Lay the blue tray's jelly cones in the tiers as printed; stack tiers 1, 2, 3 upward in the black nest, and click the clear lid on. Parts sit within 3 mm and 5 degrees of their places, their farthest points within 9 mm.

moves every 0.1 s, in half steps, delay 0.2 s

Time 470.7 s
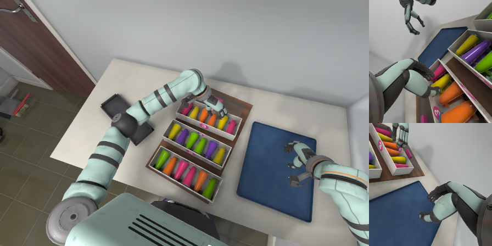C565 R579647284500600501511499599038t513515604i518564605m504565606e609634201 L522664335511599494410512541028t512480604i518440605m503440606e436635312

L497504497
L497502497
hold
hold
hold
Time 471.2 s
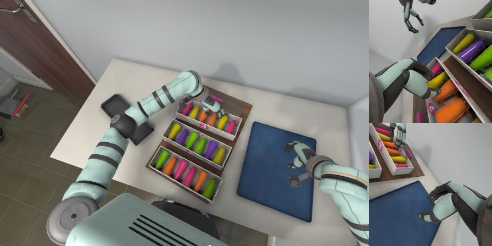C565 R580647284500600501511499599038t513515604i518564605m504565606e609634201 L521666335510599493410512541030t512482604i518440606m503439605e436636312

L497500499501500502500
L497506499
L496514500
L496522500501500502500
L496526500
L497526499
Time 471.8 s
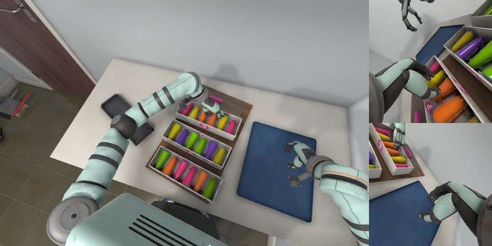C565 R580647284500600501511499599038t513515604i518564605m504565606e609634201 L521669335509599494410510541030t512482604i518440606m503439605e436638312

L497524497
L498522496
L498520496
L499516498e504502498
L499508498
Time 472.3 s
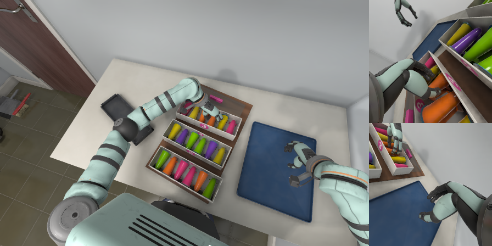C565 R580647284500600501511499599038t513515604i518564605m504565606e609634201 L521677335508599494409510541030t512482604i518440606m503439605e436641310

L499504498
hold
hold
hold
Lt500496500i500505500m500505500
L497500497
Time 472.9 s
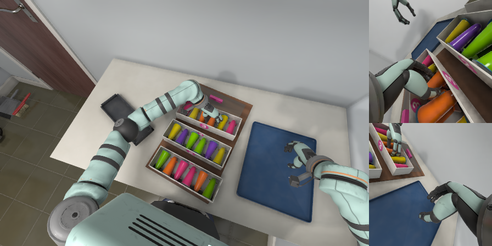C565 R580647284500600501511499599038t513515604i518564605m504565606e610634201 L521679335508599494409510541030t512482604i518440606m503439605e436641310

hold
L497498499t501498500i500503499m500499500
Lt501493498i500506498m500501499
Lt502488497i500508497m500502498
Lm500503499
Lt501489498i499509498m500503499
hold
L497494499
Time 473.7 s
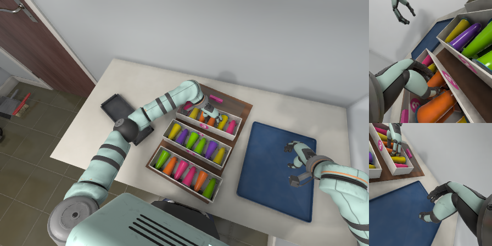C565 R580647284500600501511499599038t513515604i518564605m504565606e610634201 L521679335508599494409510541024t513479604i518442605m503442605e436642310

L497492499i500509498
L498490501
L500488500
L500488500
L497490499
L497492499
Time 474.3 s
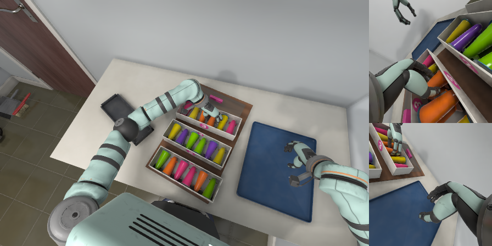C565 R580647284500600501511499599038t513515604i518564605m504565606e610634201 L521677336508599494409510541024t512479604i518443605m503443605e437640311

hold
hold
hold
L497492497
R497496499 L497486497
R494494505499500503500 L497476499
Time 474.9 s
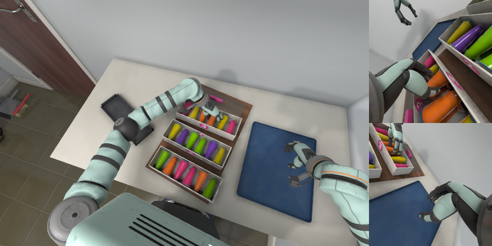C565 R580647284500600501511499599038t513515604i518564605m504565606e610634201 L521677336508599494409510541024t512479604i518443605m503443605e437640311

R489492514496498506500 L497464499
R479488532492496512500 L498446496502500499500
R467484548490496520500e492498574 L498434496504502498500
R460480561488494526500e485500591 L499434494509506496500
R455478569485492529500e477500599 L500442491514512491500
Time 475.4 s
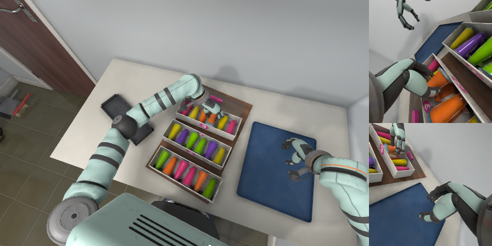C565 R576646289493600496509505599038t513515604i518564605m504565606e609633211 L521667336509600495410510542024t512479604i518443605m503443605e436635313

R453476575485492529500e472498601 L502454490518516487500
R451476576486492531500e464498598 L503462488522520485500
R451478576484492532500e458498595 L502470486526520486500
R451476576484492532500e451494593 L502470486527522483500
R450478574486492531500e445492590 L502474486526522484500
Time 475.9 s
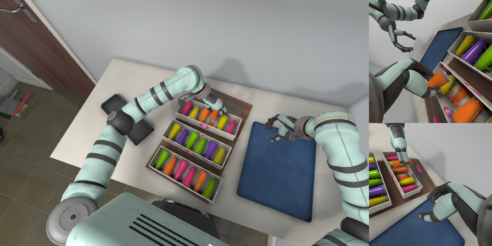C565 R564640309466592479498522598038t513515604i518564605m504565606e601631237 L523654334519598510417510555024t512479604i518443605m503443605e434632314

R451478576486492531500e436488585 L505474487526522484500
R451480576486492531500 L504474485526522484500
R452480573486494531500 L504474485526522484500
R456482567487494528500 L503474488525520486500
R462486555490496522500 L502480490521516488500
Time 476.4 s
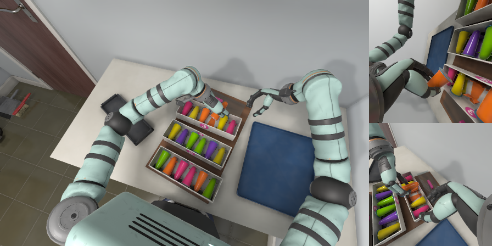C565 R550634330444574462482534592038t513515604i518564605m504565606e584625260 L525648331537588528432505573024t512479604i518443605m503443605e431634313

R471490538494498516500 L500484491514512491500
R483492521496498511500 L501490493508508494500
R492496506
hold
R500498496
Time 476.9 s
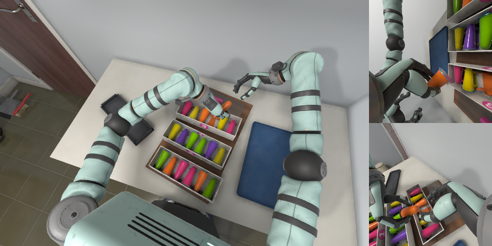C565 R542631341435560453472538588038t513515604i518564605m504565606e569617271 L526644330548580535442500581024t512479604i518443605m503443605e431636313

hold
L498494496
hold
hold
L499498498
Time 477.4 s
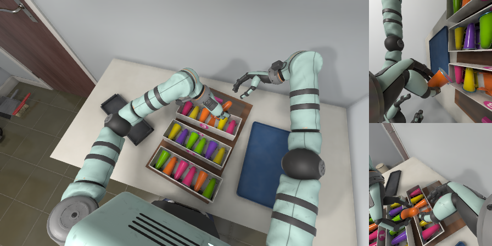C565 R542631342435560454472538588038t513515604i518564605m504565606e569617270 L526643330548580535442500581024t512479604i518443605m503443605e431635313

hold
R498498492 L502498499
hold
hold
hold
hold
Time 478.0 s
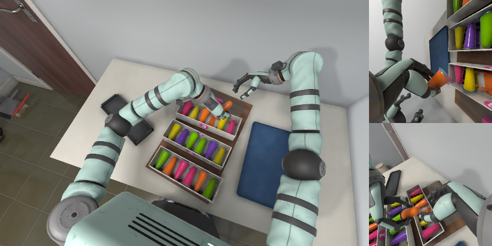C565 R542632341435560454472538588038t513515604i518564605m504565606e570617270 L527644330548580535442500581024t512479604i518443605m503443605e431635313

R494500492t500505500i500495500m500495500
R487504486502502499500
R480510481m500495500
R475516474504502498500t500504500m500499500
R469522472504502498500t500501500m500499500 Lt501488497m500502500
R468524473t500503500i500498500m500498500
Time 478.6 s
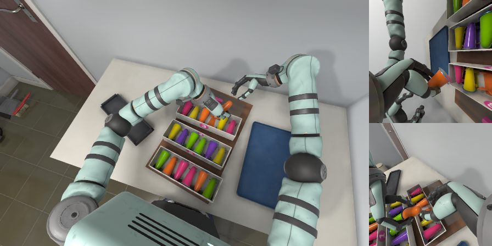C565 R539634339435561455473537589028t513519604i518560605m504560606e575625267 L527644330548580535442500581024t512479604i518443605m503443605e431635313

R476518480t500499500i500499500m500499500
R483510486
R490504492i500501500
R496500495
hold
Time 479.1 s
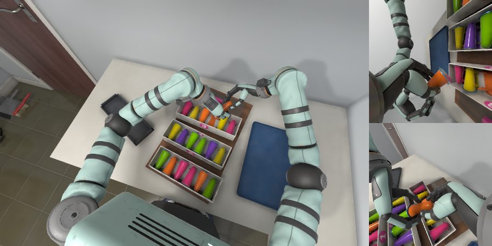C565 R533639334435562457474536590026t513520604i518558605m504559606e578631263 L527644330548580535442500581024t512479604i518443605m503442605e431635313

hold
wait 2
R497498499
R498496501502502499500
hold
R498496496500500500500
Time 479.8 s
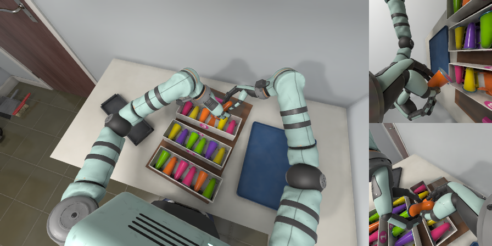C565 R533640334435562457475536590027t513519604i518559605m504559606e578632264 L527644330548580535442500581024t512479604i518443605m503442605e431635313

R498498496
hold
Rt500505500i500496500m500494500
R498498496
Rt500505500i500496500m500494500
R498498496t500499500i500495500m500499499
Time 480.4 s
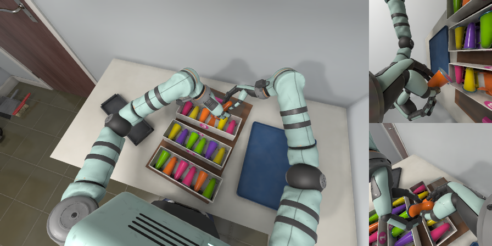C565 R533640334435562457475536590023t513521604i518558605m504556606e578632263 L527644330548580535442500581024t512479604i518443605m503442605e431635313

Rt500499500
Ri500495500
Rt500506499i500499500m500497500
Rt501511497i500497498m500496499
Rt501509498
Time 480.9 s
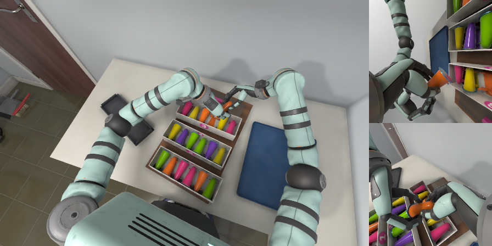C565 R533640334435562457475536590020t513521605i518553606m504555605e578632263 L527644330548580535442500581024t512479604i518442605m503442605e431635313

Rt501509498i499496499
Rt500508498i499496499m500496499
Rt501508498
hold
hold
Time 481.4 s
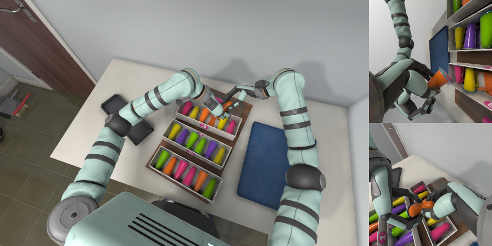C565 R533640334435562457475536590018t513524604i517554605m503554605e578632263 L527644330548580535442500581024t512479604i518442605m503442605e431635313

Rt500508498
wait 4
Lt503489497
hold
hold
Lt501494499i500504499m500502500
R499494498 Lt499500500i500501500m500500501
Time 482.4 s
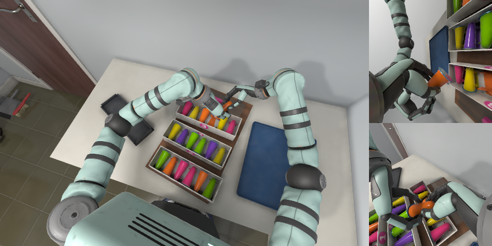C565 R533640334435562457475536590018t513524604i517554605m503554606e578632263 L527644330548580535442500581024t513479604i518442605m503442605e431635313

Lt499501500i500499500m500499500
R498496496 L497496497t500502500i500499500m500498500
Lt500502500i500498500m500497499
L499496498t500503500i500497500m500497500
Lt500504500i500495500m500495500
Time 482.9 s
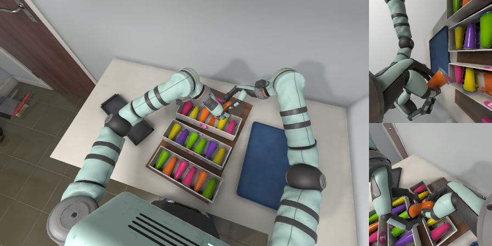C565 R533640334435562457475536590018t513524604i517554605m503554606e578632263 L527644330548580535442500581028t512481604i518440606m503440606e431635313

L498496496t500504500
L496492495
L493488494
L486476489
L479466483
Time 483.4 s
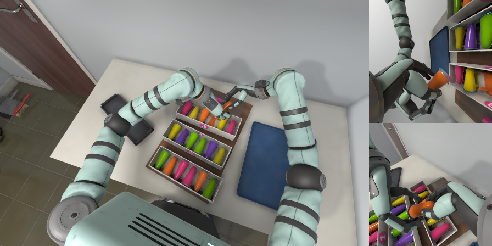C565 R533640334435562457475536590018t513524604i517554605m503554606e578632263 L526642329548580535442500581037t512485604i518435606m503435606e431635313

L479468483
L484474485
L490484492
L497492497
L499496498
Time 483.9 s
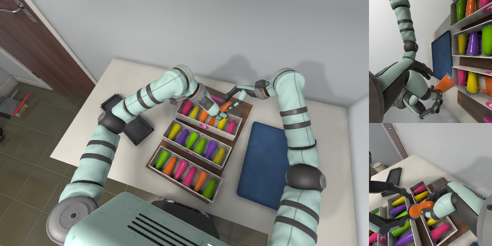C565 R533640334435562457475536590018t513524604i517554605m503554606e578632263 L522636326548580535441500581038t512486604i518435606m503435606e427631314

hold
L498496496
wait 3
R499494498 L499502487502498499500t501497500i500503499m500502499
R499488498 L499508474504496498500t501493499i499505499m500503499
R498482496 L500516452507492497500t501497500i500502500m500501500
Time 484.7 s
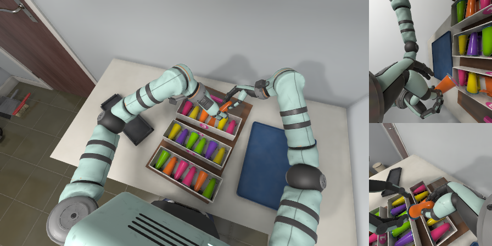C565 R533640334435562457475536590018t513524604i517554605m503554606e578632263 L522636326548580535441500581038t512486604i518435606m503435606e426632314

R497476495 L500526429510490493500t500501500m500501500
R498478492500498500500 L501532411512488492500
R499486487498496501500 L503536402512486492500i500499500
R499498483496496500500 L504536403511486490500e508548483
R499506478496494500500 L504534414511486490500e518550481
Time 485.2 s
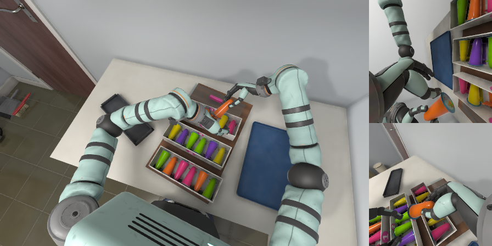C565 R533636333435562456474536590018t513524604i517554605m503554606e578629264 L522643309548574547434496575033t513483604i518438605m503437605e423640312

R498512477496492500500 L505520445510490493500
R498514477496492500500 L509508476506494495500
R499510483496494500500 L505500497504496498500
R499504489 L503496505502498499500
R497500495 L501496506
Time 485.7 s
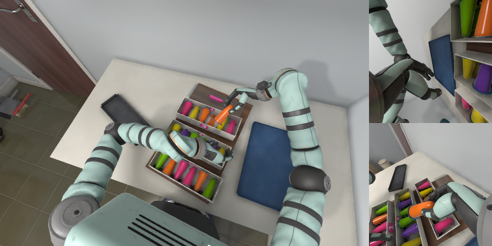C565 R533639328438560450469540586018t513524604i517554605m503554606e580631262 L524649294548566557426495568034t512484604i518437605m503438605e426647309

L501496502
R498496496
hold
hold
hold
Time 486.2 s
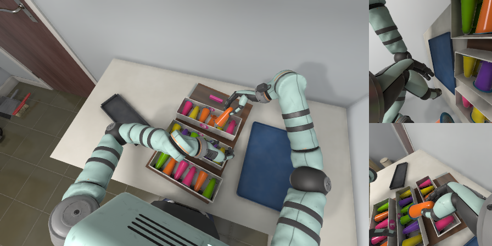C565 R533639327438560449468540586018t513524604i517554605m503554606e580632262 L525649295548566558426494567034t512484604i518437605m503438605e427647309

hold
hold
L497496499
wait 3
R497494488502500499500 L499486503499500503500t500502500i500498500m500498500
R497492475503498497500 L498474510497500503500
R497486455506498493500 L499460522495500504500
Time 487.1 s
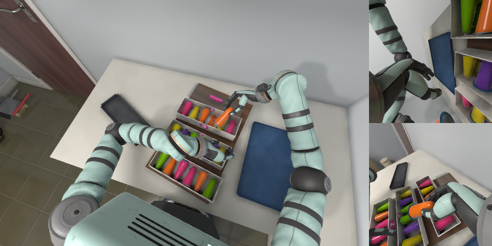C565 R532639327438560449468540586018t513524604i517554605m503554606e581632261 L525649296547566558426494567034t512484604i518437605m503438605e427646310

R495484443508498490500 L500450533493498508500
R495484447508498490500 L503460536493498510500
R496486458506498493500e517506483 L510478535494500507500
R497492475503498497500 L508494527497500503500
R497496488 L505500515
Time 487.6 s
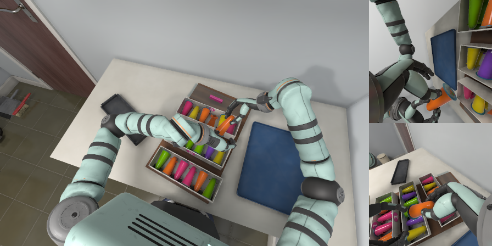C565 R532637315444568452470537588018t513524604i517554605m503554606e588633254 L525639303543572555426493567038t512486604i518435605m503436605e428635313

R497494495500498500500 L503500505
L500500500
hold
hold
hold
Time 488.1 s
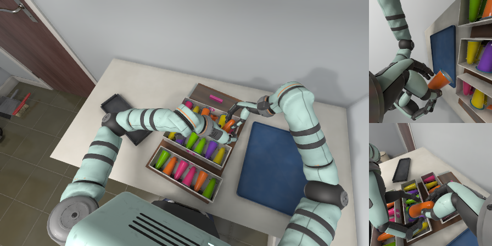C565 R532636313445569452469536588018t513524604i517554605m503554606e589633253 L527640307542573554426493567038t512486604i518435605m503436605e429635313

Lt500495500i500505500m500505500
L500498500
Li500505500
Lt500496500i500505500m500505500
Li500505500m500505500
Lt500497500
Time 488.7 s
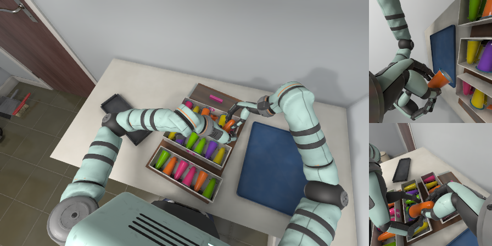C565 R532636313445569452469536588018t513524604i517554605m503554606e589633253 L527640307542573554426493567028t512481604i518440605m503440605e429635313

Rt501506499i500497499m500497499 Lt500499500i500502500m500499500
Rt500502500i500499500m500499500 Lt501494499i500504499m500500499
Rt500499500i500501500m500501500 L497496497t501489498i499507498m500502499
Rt500499500m500502500 Lt501489497
Rt500498500i500502500m500502500 L499496498t501488497i499509497m500504499
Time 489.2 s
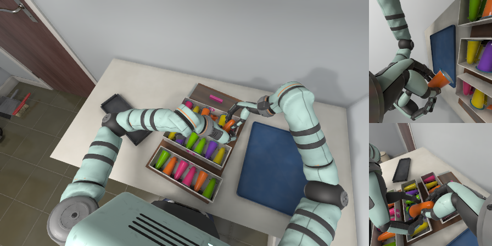C565 R532636313445569452469536588019t513523605i517554605m503554606e589633253 L527640307542573554426493567024t513480604i518443606m503443605e429635313

Rt500498500i500503500m500503500 Lm500504499
R499494498t500495500i500506500m500507500
R503492501t500493500i500508500m500508500 Li500509498
R507488506i500507500
R514476511 L497498499498500501500
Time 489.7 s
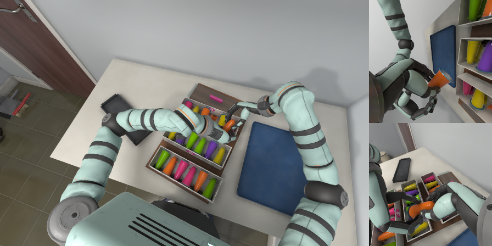C565 R532636313445569452469536588028t512519605i517559605m503560606e589633253 L527640307542573554426493567022t513478604i517444605m503444605e429635313

R523468516m500501499 L497500503496498502500
R536470510504502494500 L496506515488496503500
R544478499508504488500 L494514525481494507500
R549492482512508483500 L494522534476490509500
R552506465514510478500 L493526541471488509500
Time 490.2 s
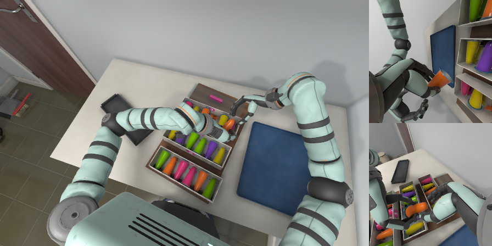C565 R539630316447571454471536589037t512515605i518564605m503564605e591626253 L526642310539577550425495566022t513478604i518444605m503444605e428635313

R553516453516510473500 L492528544469488510500e503512497
R555522448518510472500e538516438 L492530545467486511500
R554524446518512472500e535520433 L493530547466486512500
R554524444517512470500e533514429 L491530548467488511500
R554524444517512470500e530512427 L490532549467488511500
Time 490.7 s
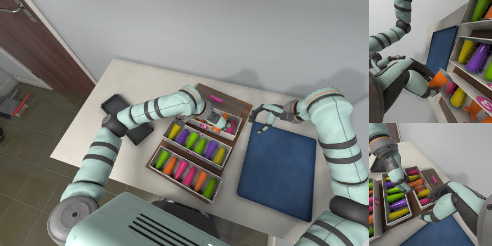C565 R555635306461587471487526596038t512515605i517565605m503565605e602629236 L524651321526592528418506556022t513478604i518444605m503444605e429637313

R553524447516510473500 L491530548467486511500
R553526447516510473500 L493526541472488511500
R553526447515512471500 L492524535477490508500
R545522450514512474500e507520430 L492516526483492506500
R538518458514508478500 L494508516489494505500
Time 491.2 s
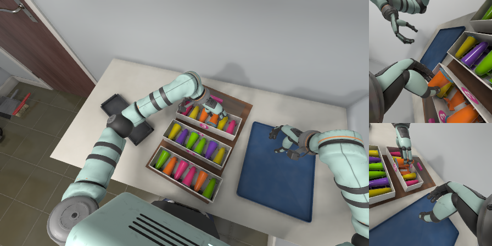C565 R571643292484598490504511599038t512515605i517565605m503565605e609632213 L522660333514599501411512544022t513478604i518444605m503444605e434636312

R526512470508506485500 L497502508
R514506483504504489500
R506502493
R501500497
hold
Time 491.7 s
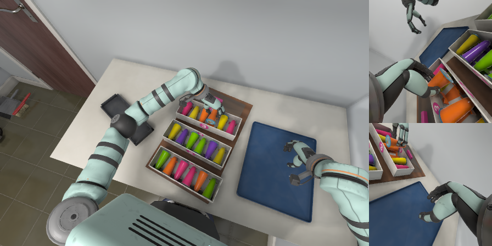C565 R579647284500600500511500599038t512515605i517565605m503565605e609636202 L522662336512599495409513540022t513478604i518444605m503444605e436636312

hold
hold
L497504497497500499500
L496516500
L496532500498500501500
L497546499
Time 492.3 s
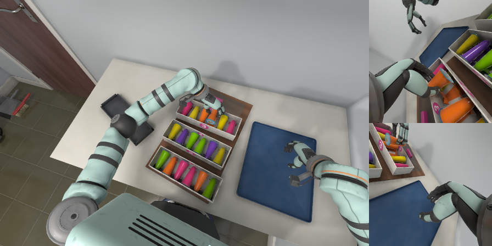C565 R580648284500600500511500599038t512515605i517565605m503565605e609636202 L522664336512599494409513540022t513478604i518444605m503444605e436637312

L497550499498500501500
L497546499
L497532499
L497516499
L497506497
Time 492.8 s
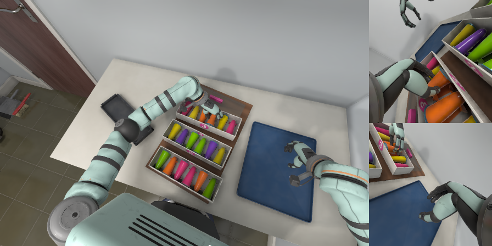C565 R580648284500600500511500599038t512515605i517565605m503565605e609636202 L522676337511599492409513540022t513478604i518444605m503444605e438643310

hold
L497500499
hold
hold
hold
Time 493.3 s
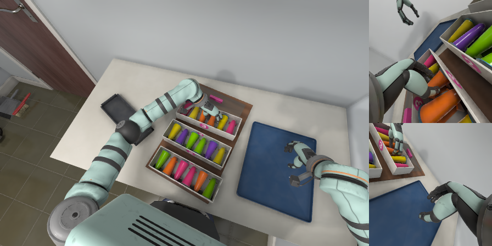C565 R580648284500600500511500599038t512515605i517565605m503565605e609636202 L522678337511599492409513540022t512478604i518444605m503444605e438643309

L497498499
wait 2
Lt498507500i500497500m500497500
hold
Lt498508500i499497500
Lt499504500i499497500m500497500
Lt500499500i500497500m500497500
Lt500497500i501499500
L497496497t501495500
